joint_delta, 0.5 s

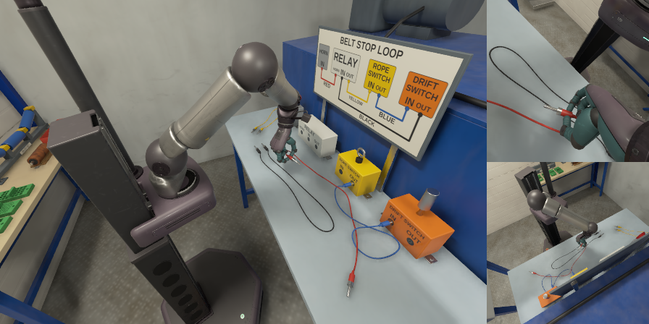R joints 37 51 51 97 136 -74 37, 491 -55 87, 34 -17 -92, -94 2 -35, 2, tips 18 34 106, 18 57 108, 7 45 63, -10 43 56, -22 42 51. Torso joints 725. Base. Camera 1 -566 652, 37 69 -62, 83 -55 -11

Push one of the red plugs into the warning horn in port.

R314553512430383549466498t501508497i502493497m500500500r500500500l501499501
